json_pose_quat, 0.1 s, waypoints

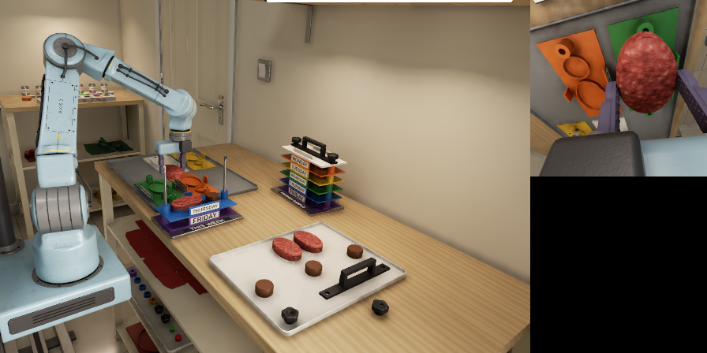R 427 105 111, -1 -1 -100, -100 0 1, 57. Base. Camera -85 -985 546, 57 74 -36, 80 -60 6
{"arm": {"position": [0.427, 0.105, 0.111], "rotation": [0.005, 0.707, -0.707, 0.000], "gripper": 0.057}, "base": [0.000, 0.000, 0.000]}

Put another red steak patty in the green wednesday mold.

{"arm": {"position": [0.421, 0.183, 0.072], "rotation": [0.000, 0.705, -0.709, -0.004], "gripper": 0.047}}
